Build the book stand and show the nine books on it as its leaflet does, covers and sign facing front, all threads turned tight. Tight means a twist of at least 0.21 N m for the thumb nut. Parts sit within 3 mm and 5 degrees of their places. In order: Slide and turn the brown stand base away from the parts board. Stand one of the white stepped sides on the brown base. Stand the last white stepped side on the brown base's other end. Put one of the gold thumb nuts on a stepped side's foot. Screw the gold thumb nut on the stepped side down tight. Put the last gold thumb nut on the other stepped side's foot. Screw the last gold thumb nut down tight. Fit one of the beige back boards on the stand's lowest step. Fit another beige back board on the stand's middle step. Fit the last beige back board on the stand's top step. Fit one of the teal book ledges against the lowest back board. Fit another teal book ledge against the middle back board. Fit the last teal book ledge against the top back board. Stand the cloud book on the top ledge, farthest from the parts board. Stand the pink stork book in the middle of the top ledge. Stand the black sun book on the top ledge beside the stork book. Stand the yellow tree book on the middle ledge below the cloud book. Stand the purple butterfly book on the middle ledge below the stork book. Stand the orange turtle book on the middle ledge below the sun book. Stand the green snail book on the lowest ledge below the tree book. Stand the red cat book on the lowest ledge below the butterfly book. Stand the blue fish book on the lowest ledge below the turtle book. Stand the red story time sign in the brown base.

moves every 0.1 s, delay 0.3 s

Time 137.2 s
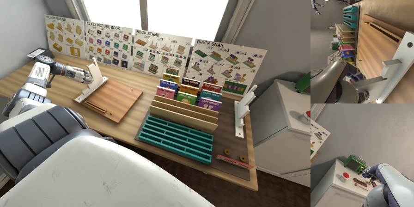C552 R651593267531585543549447569096t515488623i521606624m504606625r487607622l472604602e607583150 L396634403529571564412494546007t514465624i523443625m506443625r490458556l478458551e395585314 E537552

hold
hold
hold
L500497500t503479492
L500493500
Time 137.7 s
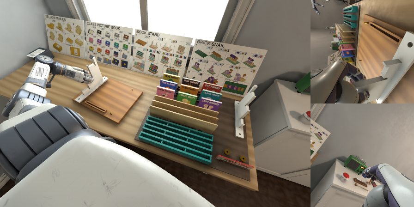C552 R651592267531585543549447569096t515488623i521606624m504606625r487607622l472604602e607583150 L397634403529571564412494546007t514465624i523443625m507443625r490458556l478458551e395585314 E537552

L500490501
L500489501
L500492500
hold
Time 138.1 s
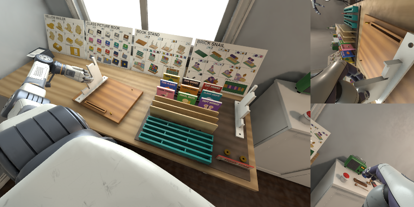C552 R651592267531585543549447569096t515488623i521606624m504606625r487607622l472604602e607583150 L397632402529571564412494546007t515465624i523443625m507443625r490458556l478458551e395585313 E537552

hold
L500500500
hold
hold
L500499499500499499500
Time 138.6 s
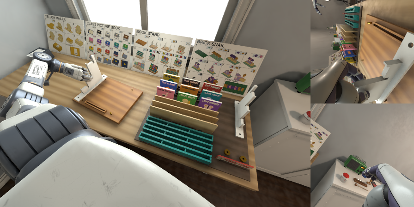C552 R651592267531585543549447569096t515488623i521606624m504606625r487607622l472604602e607583150 L397630402529571564412494546007t515465624i523443625m507443625r490458556l478458551e394584313 E537552

L499500499500499498500
L499500499500499498500
L499501499500499498500
L500502499
L500504499
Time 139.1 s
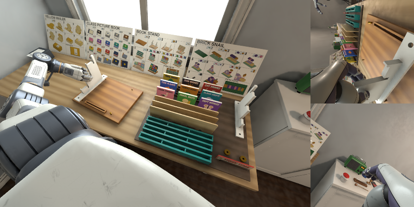C552 R651592267531585543549447569096t515488623i521606624m504606625r487607622l472604602e607583150 L397630402529571564411495546007t515465624i523443625m507443625r490458556l478458551e394584313 E537552

L500504500
L500505500
L500504500
L500505500
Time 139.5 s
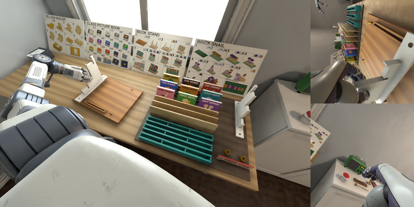C552 R651592267531585543549447569096t515488623i521606624m504606625r487607622l472604602e607583150 L397631402530570565411496545007t515465624i523443625m507443625r490458556l478458551e394585313 E537552

L500505500
L501504499
L502503499
L501503499
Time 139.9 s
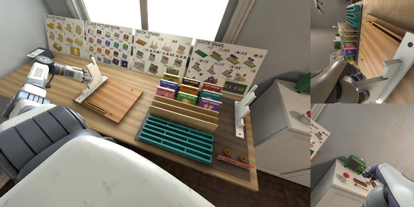C552 R651592267531585543549447569096t515488623i521606624m504606625r487607622l472604602e607583150 L397633402530570565411496545007t515465624i523443625m507443625r490458556l478458551e395586313 E537552

L499503500
L497503501
L500501500
hold
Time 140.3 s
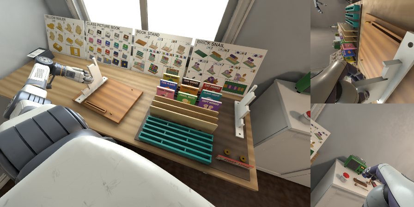C552 R651593267531585543549447569096t515488623i521606624m504606625r487607622l472604602e607583150 L397634402530570565411496545007t515465624i523443625m507443625r490458556l478458551e395586313 E537552

hold
Lt504479492i499509497m499510495
hold
hold
